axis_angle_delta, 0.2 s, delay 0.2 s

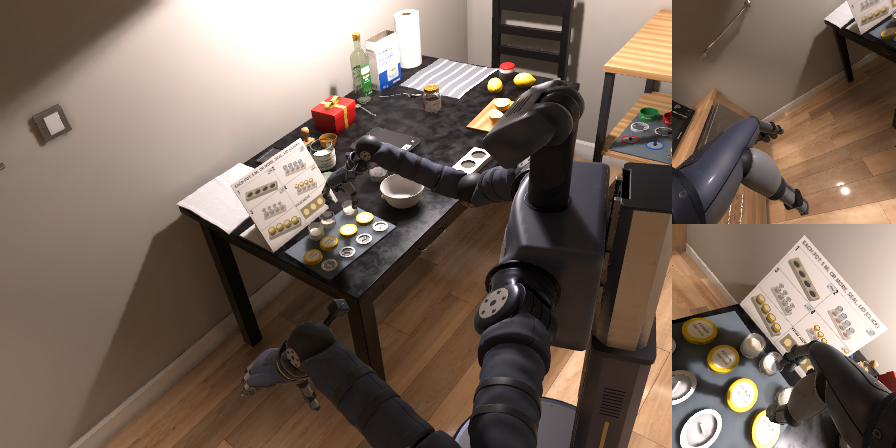R 655 -369 841, -1 1 -100, 100 -2 -1, 60, tips 15 9 125, 24 84 125, 6 84 126, -10 40 66, -21 39 60. L 431 399 1029, 0 0 -100, -99 17 0, 96, tips 15 12 123, 21 -106 124, 4 -106 125, -13 -107 122, -28 -104 102. Base. Camera -2 895 1875, 38 -69 -61, -92 -37 -15

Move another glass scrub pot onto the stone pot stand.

right position: 6.4 6.1 -1.3; rotation: -0.24 -0.33 0.91 1.8; gripper: 6.0; thumb: 0.0 -0.1 0.0; index: 0.0 0.0 0.0; middle: 0.0 0.0 0.0; ring: 0.0 0.0 0.0; little: 0.0 0.0 0.0
left position: 0.0 0.0 0.0; rotation: -0.95 0.24 -0.19 0.1
base: 0.0 0.0 0.0
